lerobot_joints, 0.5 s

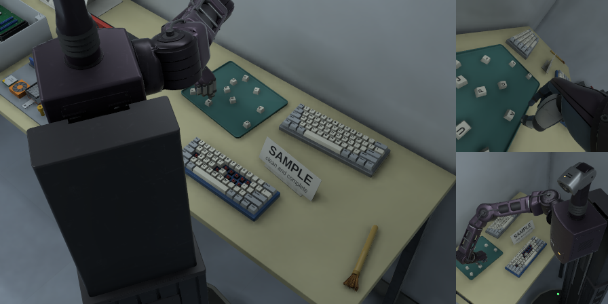R joints 74 32 -129 60 -76 80 -1, 423 -306 62, -1 1 -100, -89 -46 0, 11, tips 13 22 104, 13 56 106, 5 37 62, -8 34 55, -18 32 50. Torso joints 809. Base. Camera -781 -10 1260, 62 -18 -76, -31 -95 -2
{"j1.pos": 74.3, "j2.pos": 32.4, "j3.pos": -128.8, "j4.pos": 60.3, "j5.pos": -76.4, "j6.pos": 79.6, "j7.pos": -1.0, "grip.pos": 14, "thumb_x.pos": 12.6, "thumb_y.pos": 22.3, "thumb_z.pos": 104.4, "index_x.pos": 12.5, "index_y.pos": 56.1, "index_z.pos": 105.5, "middle_x.pos": 5.5, "middle_y.pos": 36.5, "middle_z.pos": 62.1, "ring_x.pos": -8.5, "ring_y.pos": 33.7, "ring_z.pos": 55.3, "little_x.pos": -18.1, "little_y.pos": 32.3, "little_z.pos": 49.5, "t1.pos": 808.8, "forward.pos": 0.0, "left.pos": 0.0, "turn_left.pos": 0.0}

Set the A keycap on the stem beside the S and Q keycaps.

{"j1.pos": 73.0, "j2.pos": 30.3, "j3.pos": -129.2, "j4.pos": 56.5, "j5.pos": -78.3, "j6.pos": 78.9, "j7.pos": -5.5, "grip.pos": 14, "thumb_x.pos": 12.5, "thumb_y.pos": 22.4, "thumb_z.pos": 104.4, "index_x.pos": 12.4, "index_y.pos": 55.8, "index_z.pos": 105.5, "middle_x.pos": 5.4, "middle_y.pos": 36.1, "middle_z.pos": 61.7, "ring_x.pos": -8.4, "ring_y.pos": 33.7, "ring_z.pos": 54.8, "little_x.pos": -17.8, "little_y.pos": 32.3, "little_z.pos": 49.4, "t1.pos": 808.8, "forward.pos": 0.0, "left.pos": 0.0, "turn_left.pos": 0.0}
